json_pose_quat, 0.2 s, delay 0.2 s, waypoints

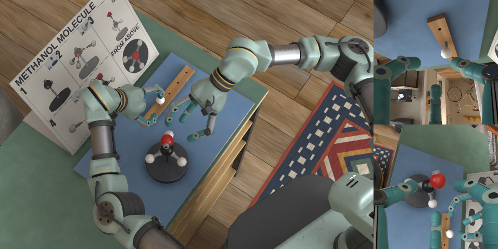R 499 51 209, -3 71 -70, 99 10 6, 61, tips 0 -38 146, 33 19 147, -33 19 146. L 638 58 111, 0 -63 -78, 87 39 -31, 52, tips 0 34 146, 29 -17 146, -29 -17 146. Base. Camera 35 392 1444, 34 -26 -91, -56 -83 3
{"right": {"position": [0.499, 0.051, 0.209], "rotation": [0.268, -0.609, -0.692, -0.279], "gripper": 0.061, "thumb": [0.000, -0.038, 0.146], "index": [0.033, 0.019, 0.147], "middle": [-0.033, 0.019, 0.146]}, "left": {"position": [0.638, 0.058, 0.111], "rotation": [0.169, 0.470, 0.817, -0.288], "gripper": 0.052, "thumb": [0.000, 0.034, 0.146], "index": [0.029, -0.017, 0.146], "middle": [-0.029, -0.017, 0.146]}, "base": [0.000, 0.000, 0.000]}

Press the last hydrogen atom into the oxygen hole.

{"right": {"position": [0.501, 0.067, 0.202], "rotation": [0.259, -0.567, -0.729, -0.283], "thumb": [0.000, -0.039, 0.146], "index": [0.033, 0.019, 0.146]}, "left": {"position": [0.657, 0.040, 0.083], "rotation": [0.201, 0.385, 0.857, -0.277], "gripper": 0.051}}
